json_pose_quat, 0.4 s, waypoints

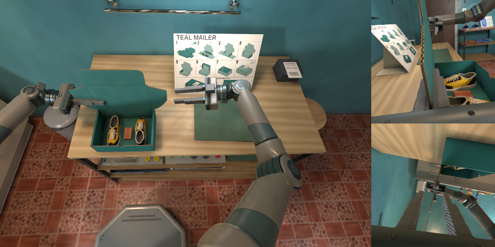R 647 -230 189, 8 97 -24, -100 7 -5, 40. L 646 93 152, -1 -99 -14, -100 0 5, 2. Base. Camera 190 -222 830, 45 -5 -89, -3 -100 4
{"right": {"position": [0.647, -0.230, 0.189], "rotation": [0.465, -0.548, 0.565, 0.405], "gripper": 0.040}, "left": {"position": [0.646, 0.093, 0.152], "rotation": [0.476, 0.546, -0.522, 0.449], "gripper": 0.002}, "base": [0.000, 0.000, 0.000]}

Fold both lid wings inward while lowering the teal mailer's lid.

{"right": {"position": [0.685, -0.194, 0.189], "rotation": [0.486, -0.476, 0.589, 0.436], "gripper": 0.058}, "left": {"position": [0.645, 0.094, 0.153], "rotation": [0.478, 0.546, -0.522, 0.449], "gripper": 0.000}, "base": [0.000, 0.001, 0.000]}
